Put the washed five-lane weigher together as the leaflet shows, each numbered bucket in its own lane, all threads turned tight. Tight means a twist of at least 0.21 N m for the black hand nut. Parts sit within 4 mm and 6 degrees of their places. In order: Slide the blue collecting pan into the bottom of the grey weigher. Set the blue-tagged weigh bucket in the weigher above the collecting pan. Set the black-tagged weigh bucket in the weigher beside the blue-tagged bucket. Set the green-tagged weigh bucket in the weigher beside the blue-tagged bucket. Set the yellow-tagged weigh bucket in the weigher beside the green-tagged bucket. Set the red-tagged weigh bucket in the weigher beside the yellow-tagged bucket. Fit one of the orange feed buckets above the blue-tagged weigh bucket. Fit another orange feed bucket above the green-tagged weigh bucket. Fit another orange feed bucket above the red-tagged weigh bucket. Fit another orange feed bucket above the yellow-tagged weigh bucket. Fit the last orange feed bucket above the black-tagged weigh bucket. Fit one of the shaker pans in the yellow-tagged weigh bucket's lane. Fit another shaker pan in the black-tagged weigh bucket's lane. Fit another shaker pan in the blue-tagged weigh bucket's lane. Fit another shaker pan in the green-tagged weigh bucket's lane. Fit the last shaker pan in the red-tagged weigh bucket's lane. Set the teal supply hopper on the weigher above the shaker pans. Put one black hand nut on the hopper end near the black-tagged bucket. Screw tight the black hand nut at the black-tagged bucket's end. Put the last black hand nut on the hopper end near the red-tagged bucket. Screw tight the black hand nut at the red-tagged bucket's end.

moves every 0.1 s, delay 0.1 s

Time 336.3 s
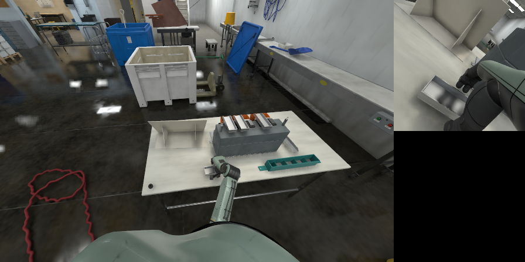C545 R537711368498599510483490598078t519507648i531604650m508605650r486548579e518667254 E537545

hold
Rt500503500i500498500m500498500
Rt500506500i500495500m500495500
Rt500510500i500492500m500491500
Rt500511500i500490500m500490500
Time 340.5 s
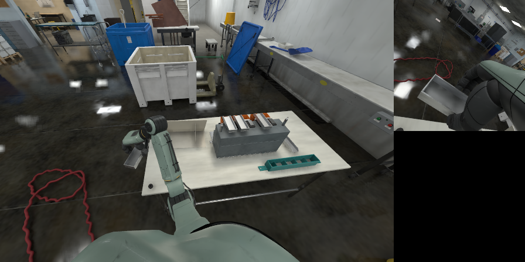C545 R423641353488599505402487517051t519520649i531590650m508590650r486551568e487648295 E537545

R446470495499480500500
R446471494499480500500
R447472494499481500500
R450475494500482500500
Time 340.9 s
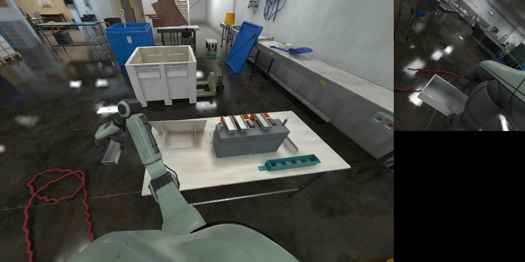C545 R400628351489599499402489486051t519520649i531590650m508590650r486551568e470631306 E537545

R456478495500485501500
R468483496500489501500
R480488497500492501500
R491494499500496501500
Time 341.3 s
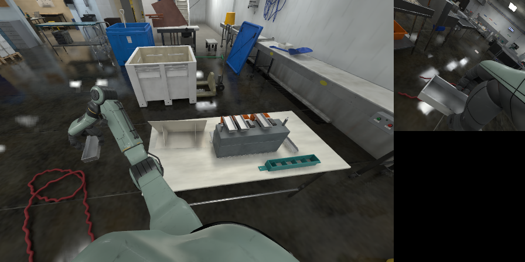C545 R380619348491600496408490462051t519520649i531590650m508590650r486551568e456612311 E537545

hold
hold
hold
hold
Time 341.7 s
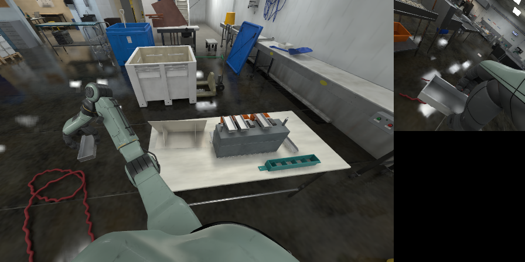C545 R379618348490599496409489460051t519520649i531590650m508590650r486551568e455611311 E537545

R500499499 B500500500
B502500497
B506500491
B510500482
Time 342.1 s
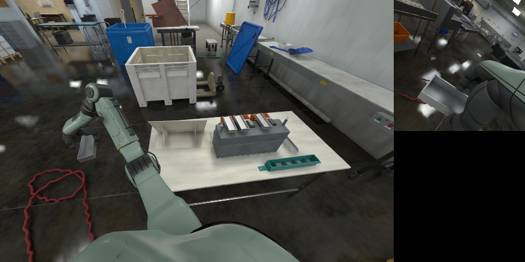C545 R379618348490599496409489460051t519520649i531590650m508590650r486551568e455611311 E537545

B515500473
R503499502 B519499466
B523499458
R502499502 B526498451
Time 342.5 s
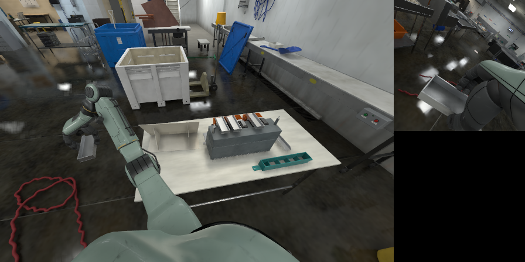C545 R379618348490599496409490460051t519520649i531590650m508590650r486551568e454611310 E537545

B530498444
R502499501 B533497439
B537496436
B539496434
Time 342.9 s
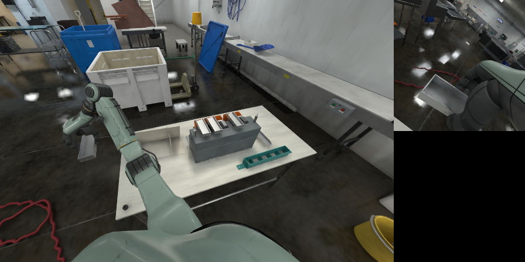C545 R379618348490599496409490460051t519520649i531590650m508590650r486551568e453611309 E537545

B542496433
B544495431
R502499500 B545495430
B546495431
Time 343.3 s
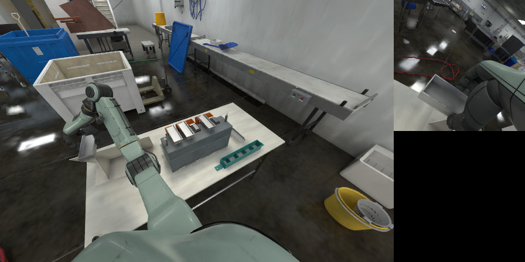C545 R379618348490599496409490460051t519520649i531590650m508590650r486551568e452611308 E537545

B547495432
B547495432
B547495433
B547495435
